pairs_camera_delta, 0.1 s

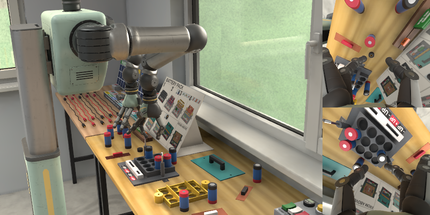R -40 117 1729, 4 96 29, -91 -8 41, 38, tips 0 -28 145, 23 100 131, 0 27 147, -23 100 131. L -127 74 1918, 5 95 29, 65 -25 72, 45, tips 0 32 145, 23 -103 129, 0 -31 147, -23 -102 129. Base. Camera 754, -4 -95 -29

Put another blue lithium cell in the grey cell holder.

R: position x=+43 y=-3 z=-22 rotation rx=+0.1 ry=+2.9 rz=+0.9 thumb thumb_x=+0 thumb_y=+0 thumb_z=+0 index index_x=+0 index_y=+3 index_z=-3 middle middle_x=+0 middle_y=+0 middle_z=+0 ring ring_x=+0 ring_y=+3 ring_z=-3 | L: position x=-18 y=+13 z=+5 rotation rx=-0.9 ry=-17.7 rz=-5.4 grip=+1 thumb thumb_x=+0 thumb_y=+0 thumb_z=+0 index index_x=+0 index_y=+1 index_z=+0 middle middle_x=+0 middle_y=+0 middle_z=+0 ring ring_x=+0 ring_y=+0 ring_z=+0
